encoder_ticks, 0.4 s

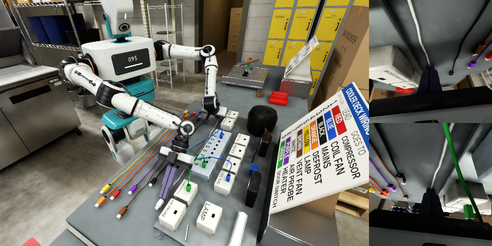R joints 85 1 -124 47 71 -86 -53, 624 -234 20, 21 -67 -71, 96 29 1, 2. L joints 91 25 -125 80 83 -99 -17, 453 345 19, -21 68 -71, -96 -29 0, 2. Torso joints 388. Base. Camera 971 -449 599, -60 58 -55, 71 71 -3
3018,2056,638,2582,2859,1066,1445,2,3085,2331,622,2962,2997,922,1852,2,388,0,0,2048

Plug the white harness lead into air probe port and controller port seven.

3018,2056,639,2583,2859,1064,1446,22,3086,2331,622,2963,2997,922,1852,22,388,0,0,2048
